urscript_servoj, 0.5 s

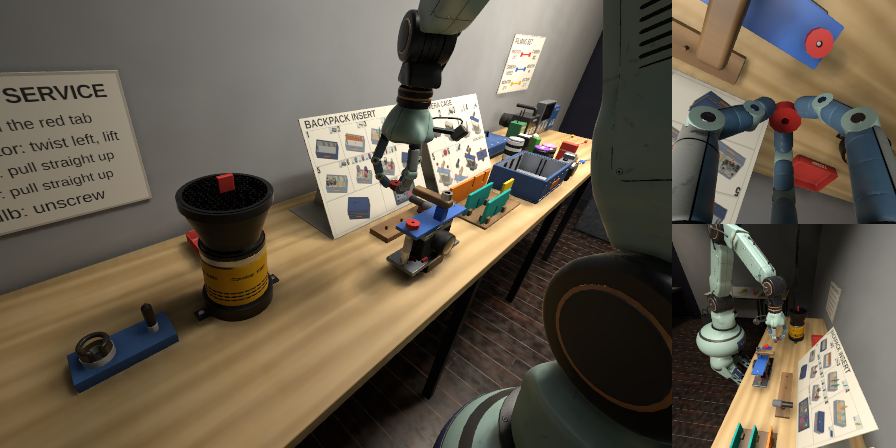R joints 31 11 111 6 51 -124, 363 -216 1018, 1 1 -100, 1 100 1, 20, tips 0 -17 146, 15 10 146, -17 9 146. Torso joints 270. Base. Camera 35 284 1278, 59 -60 -53, -68 -73 7
servoj([0.5412, 0.1978, 1.9323, 0.1103, 0.8926, -2.1659])
rq_move(219)
set_thumb([0.000, -0.017, 0.146])
set_index([0.015, 0.010, 0.146])
set_middle([-0.017, 0.009, 0.146])
set_torso([0.270])
set_base([0.000, 0.000, 0.0000])

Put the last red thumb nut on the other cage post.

servoj([0.8004, 0.2550, 1.7886, 0.1201, 0.9992, -2.6244])
rq_move(245)
set_thumb([0.000, 0.009, 0.130])
set_index([-0.017, -0.010, 0.120])
set_middle([0.016, -0.009, 0.121])
